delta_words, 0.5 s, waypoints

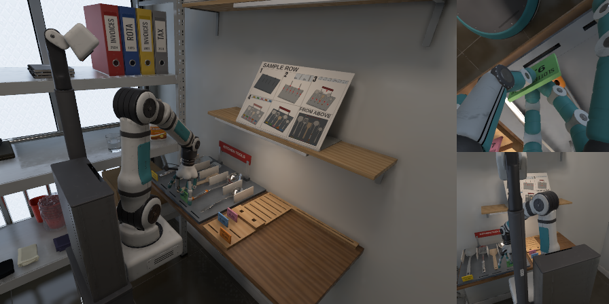R -169 679 1012, -10 99 -10, 75 14 65, 3, tips 0 -8 146, 89 -29 145, 6 8 146, -6 8 147, -89 -29 145. Base. Camera 748, 2 41 91, 100 -6 0

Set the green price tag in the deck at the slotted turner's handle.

R left 107 down 5 away 124 tipleft 1 close 3t500512493i500500500m493491494r507489492l500500500 B500500500
